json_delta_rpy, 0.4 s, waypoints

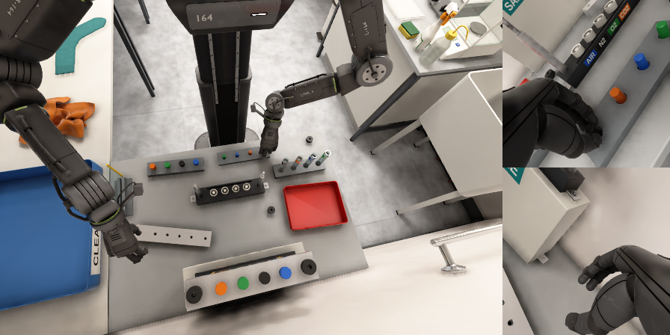R 511 -316 192, 0 0 -100, 99 17 0, 36, tips 12 15 104, 20 64 106, 6 64 105, -8 34 55, -18 33 50. L 231 99 29, 3 -1 -100, -94 34 -4, 9, tips 13 -29 104, 20 -51 105, 6 -51 105, -8 -34 56, -18 -33 50. Base. Camera 591 -86 829, -34 14 -93, 20 98 8

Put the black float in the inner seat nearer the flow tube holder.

{"right": {"position": {"x": 0.1, "y": 0.1, "z": -0.2}, "thumb": {"thumb_x": 0.1, "thumb_y": -0.1, "thumb_z": 0.0}, "index": {"index_x": 0.0, "index_y": 0.1, "index_z": 0.0}, "middle": {"middle_x": 0.0, "middle_y": -0.4, "middle_z": 0.0}, "ring": {"ring_x": 0.0, "ring_y": 0.1, "ring_z": 0.0}, "little": {"little_x": 0.3, "little_y": 0.1, "little_z": -0.5}}, "left": {"grip": 0.00, "thumb": {"thumb_x": 0.0, "thumb_y": -6.3, "thumb_z": -1.5}, "index": {"index_x": 0.3, "index_y": 4.0, "index_z": -0.5}, "middle": {"middle_x": -0.9, "middle_y": 3.9, "middle_z": -0.4}, "ring": {"ring_x": 0.0, "ring_y": 0.0, "ring_z": -1.0}, "little": {"little_x": 0.2, "little_y": -0.5, "little_z": -0.1}}, "base": {"forward": 0.1, "left": 0.0, "turn_left": 0.0}}
